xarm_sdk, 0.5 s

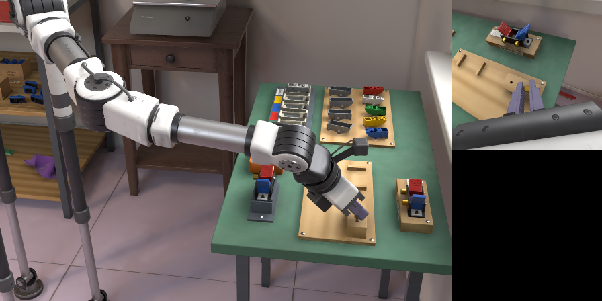R 984 -57 59, 41 50 -76, 77 -64 0, 10. Base. Camera 1205 -1057 760, -38 78 -50, 90 43 -2
arm.set_servo_cartesian([983.8, -57.4, 58.8, -179.9, -40.4, 50.4])
arm.set_gripper_position(81)
base.move(0.0, 0.0, 0.0)

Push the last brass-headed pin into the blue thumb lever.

arm.set_servo_cartesian([983.1, -58.1, 95.7, -180.5, -40.4, 51.4])
arm.set_gripper_position(4)
base.move(0.1, -0.2, 0.0)
